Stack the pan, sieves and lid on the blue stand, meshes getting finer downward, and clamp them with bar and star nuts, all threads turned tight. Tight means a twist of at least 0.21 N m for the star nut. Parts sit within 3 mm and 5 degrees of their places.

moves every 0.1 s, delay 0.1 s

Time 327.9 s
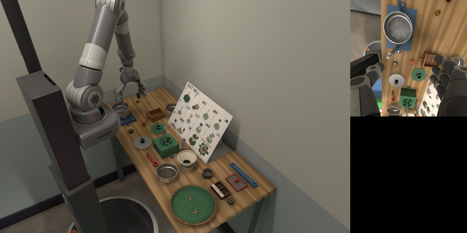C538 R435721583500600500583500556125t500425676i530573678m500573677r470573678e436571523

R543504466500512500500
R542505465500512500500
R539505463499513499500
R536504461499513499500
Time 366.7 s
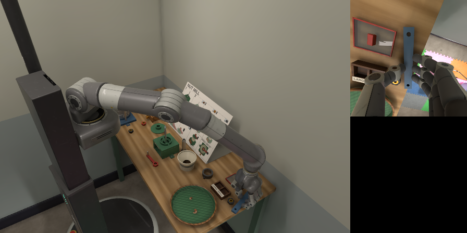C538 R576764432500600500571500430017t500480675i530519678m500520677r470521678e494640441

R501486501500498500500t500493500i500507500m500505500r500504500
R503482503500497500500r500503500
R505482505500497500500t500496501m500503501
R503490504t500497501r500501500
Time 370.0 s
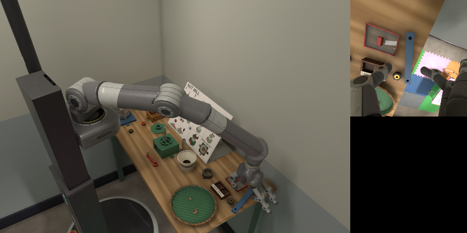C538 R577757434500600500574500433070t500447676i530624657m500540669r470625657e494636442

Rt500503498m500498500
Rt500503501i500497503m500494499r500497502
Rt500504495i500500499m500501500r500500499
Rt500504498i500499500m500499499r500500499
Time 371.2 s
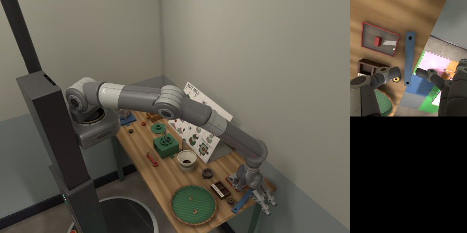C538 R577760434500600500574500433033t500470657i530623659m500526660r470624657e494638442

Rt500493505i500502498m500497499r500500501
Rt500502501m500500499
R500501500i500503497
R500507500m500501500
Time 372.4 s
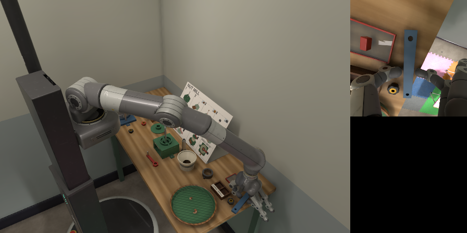C538 R577771434500600500573500432029t500473658i530622659m500525660r470625656e495648442

Rm500495500
R499502500t500504500m500495500
Rt500499500m500495500
Rt500500499i500502498m500496498r500498502
Rt500503497i500499501m500493496r500493506
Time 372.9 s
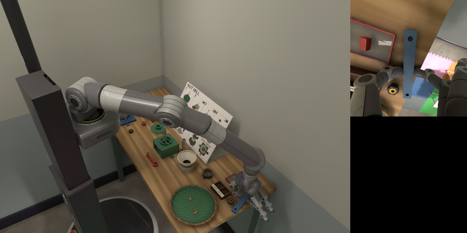C538 R577771434500600500573500432021t500476658i530621660m500520660r470625656e495648442

Rt500506497i500495504m500490495r500493506
Ri500492506r500492506
R500499500t500507498i500492506m500490496r500492506
R500491500i500492506r500492506
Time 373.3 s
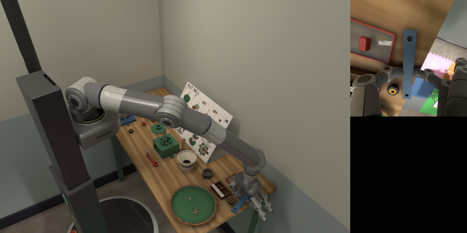C538 R577771434500600500573500432019t500476657i530615665m500519659r470617663e495648442

R500479500i500492505m500490496r500492505
R500462500i500495503m500489495r500492505
R498451502r500492505
R494446506500499500500i500496502r500492505
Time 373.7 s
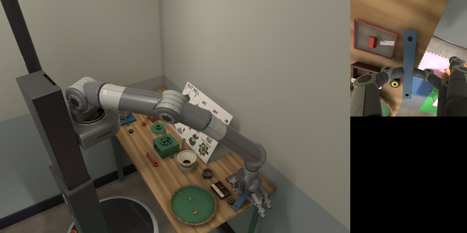C538 R577760434500600500573500432019t500477657i530606671m500519660r470607670e494635441

R489447511500497501500i500495503r500492505
R483452519500494501500e484452501
R477458526500491501500i500495502
R470467531500490501500
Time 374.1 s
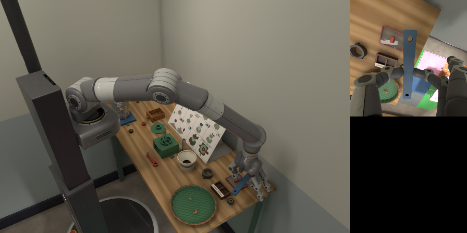C538 R571738440501600500577499437019t500477657i530602673m500519660r470599675e487613441

R467476535501490501500
R464485539501491501500i500496502r500500499
R464490540500492501500e484470510
R463493541500492501500r500499500
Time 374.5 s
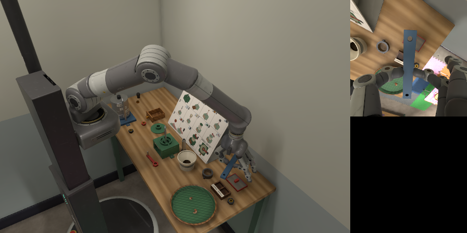C538 R556729455501600500586499448019t500477657i530597675m500519660r470597675e479596446

R463495540501492501500r500497501
R462495540501492501500
R462495539500492501500
R463494540500492501500e487481516
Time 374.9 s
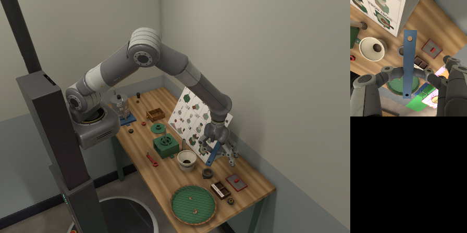C538 R539727472500600500591500459019t500477657i530595676m500519660r470595676e472585453

R463494540500493501500e488483515
R463495539500493500500
R463495540501492500500
R462495540501492501500
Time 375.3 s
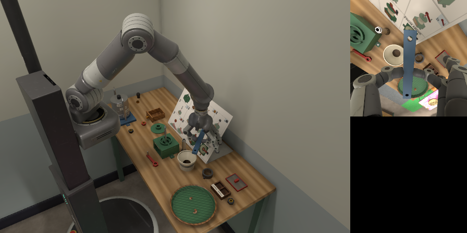C538 R523724489501600499595499470019t500477657i530595676m500519660r470595676e466577461

R463495539500492501500
R463495539500492501500e489489519
R463494540500493501500e489490518
R463494539500493501500e489491519
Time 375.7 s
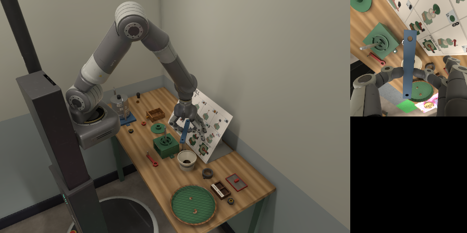C538 R506722506500600500598499482019t500477657i530595676m500519660r470595676e461572470

R463495540501492500500e490491521
R463495540501492500500e490492521
R462495540500492501500e490494521
R462495539500492501500e491496521
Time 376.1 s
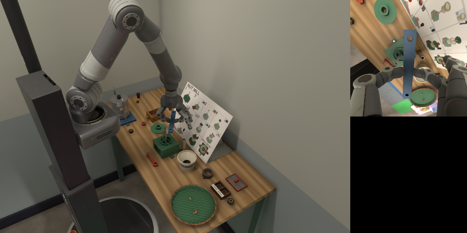C538 R489720524501600500600499494019t500477657i530595676m500519660r470595676e456568480

R463494539500492501500e491496520
R463494539501493501500e492497521
R463495540501493500500e493498521
R463495540500492500500
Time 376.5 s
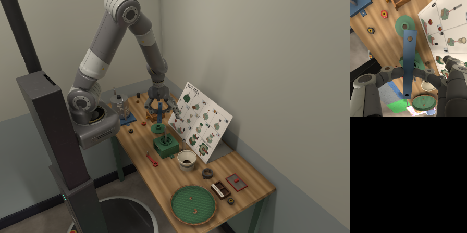C538 R472718541500600500600500505019t500477657i530595676m500519660r470595676e452567490

R463495539500492501500
R463495540501492501500
R463495540501492500500
R463495539500492500500
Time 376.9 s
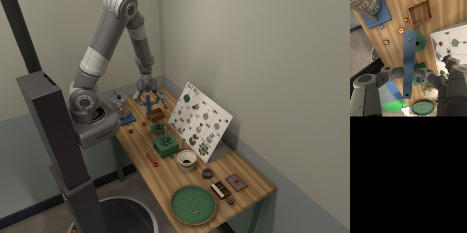C538 R455716558500600500598500517019t500477657i530595676m500519660r470595676e448567501

R463495539500493501500e498507523
R463494539501493501500e499508523
R463494540501492500500e497509525
R462495540500492500500
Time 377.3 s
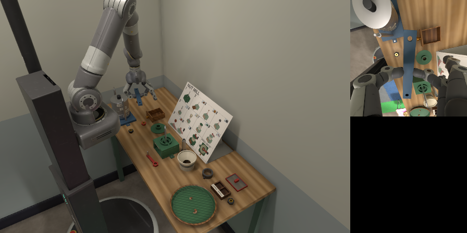C538 R438713575500600500596500528019t500477657i530595676m500519660r470595676e446570512

R462496540500493501500
R463498539501494501500
R464501538501493500500
R467508535501492500500
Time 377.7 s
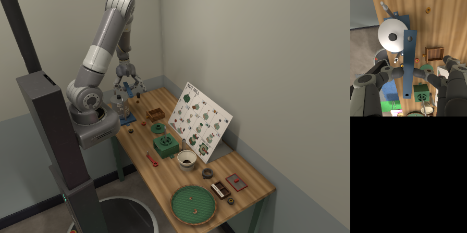C538 R421712592500600499592500538019t500477657i530595676m500519660r470595676e443576525

R473513529501491500500e498520531
R484515518501493500500e501517522
R493512508501495500500
R498508501501497500500
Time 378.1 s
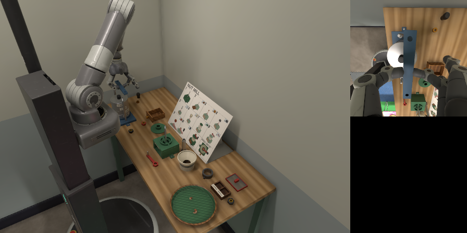C538 R411718602500600500587500549019t500477657i530595676m500519660r470595676e442583536

R499504500501498501500
hold
R501500500500500500500
hold
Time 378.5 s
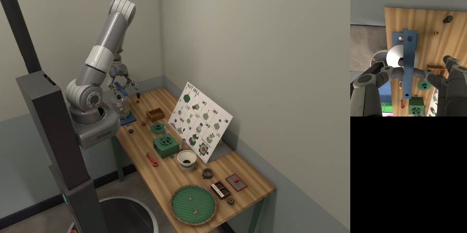C538 R411720603500600500586500551019t500477657i530595676m500519660r470595676e442584536

hold
hold
R496501496
R491503494
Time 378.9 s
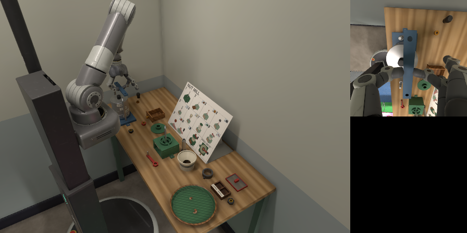C538 R411720603500600500586500551019t500477657i530595676m500519660r470595676e442584536

R489504493
R490505494
R494507496
R498509498
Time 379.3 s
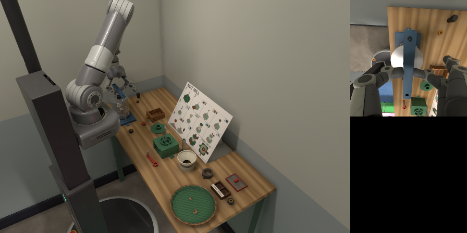C538 R406722600500600500586500551019t500477657i530595676m500519660r470595676e440584538

R500510500
R500510500
R500509500
R500508500
